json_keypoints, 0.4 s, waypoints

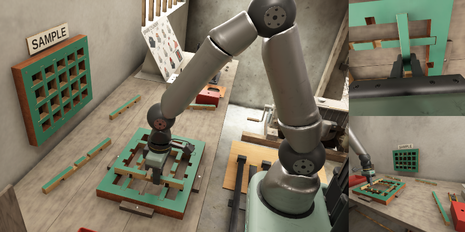R 421 47 53, 0 0 -100, 2 100 0, 15. Camera 253 676 690, 17 -83 -53, -97 -25 7
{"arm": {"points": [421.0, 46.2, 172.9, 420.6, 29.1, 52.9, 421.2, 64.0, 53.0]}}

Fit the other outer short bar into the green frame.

{"arm": {"points": [420.5, 46.7, 166.9, 420.8, 36.6, 46.9, 421.0, 56.6, 46.9]}}
